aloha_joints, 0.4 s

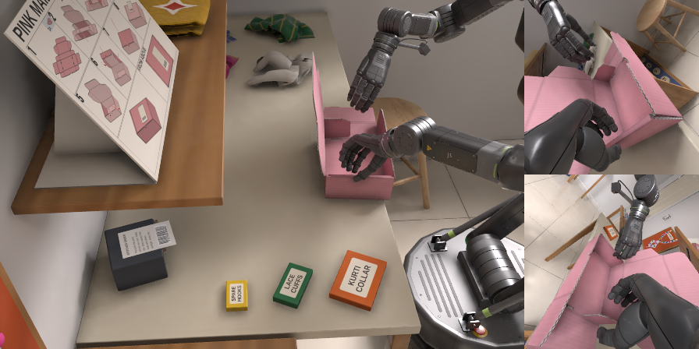R joints 25 36 -31 116 52 -67 -35, 443 -128 920, 35 -3 -94, 30 95 8, 49, tips 15 15 124, 21 79 125, 4 79 125, -12 80 122, -27 81 109. L joints 67 45 -89 99 67 -31 -38, 510 116 882, 49 4 -87, -8 100 1, 20, tips 13 -29 123, 21 -63 124, 4 -65 124, -13 -66 121, -27 -69 109. Torso joints 352. Base. Camera 784 1086 1750, -4 -75 -66, -100 7 -2
[1.168, 0.792, -1.559, 1.720, 1.165, -0.547, -0.661, 0.21, 0.013, -0.029, 0.123, 0.021, -0.063, 0.124, 0.004, -0.065, 0.124, -0.013, -0.066, 0.121, -0.027, -0.069, 0.109, 0.432, 0.637, -0.538, 2.021, 0.916, -1.176, -0.615, 0.51, 0.015, 0.015, 0.124, 0.021, 0.079, 0.125, 0.004, 0.079, 0.125, -0.012, 0.080, 0.122, -0.027, 0.081, 0.109, 0.352, 0.000, 0.000, 0.000]

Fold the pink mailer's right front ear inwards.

[1.238, 0.687, -1.526, 1.617, 1.412, -0.748, -0.554, 0.31, 0.014, -0.025, 0.124, 0.021, -0.069, 0.125, 0.004, -0.069, 0.125, -0.013, -0.070, 0.122, -0.027, -0.072, 0.109, 0.166, 0.624, -0.397, 2.169, 0.723, -1.045, -0.366, 0.51, 0.015, 0.015, 0.124, 0.021, 0.078, 0.125, 0.004, 0.078, 0.125, -0.012, 0.079, 0.122, -0.027, 0.081, 0.109, 0.352, 0.000, 0.000, 0.000]
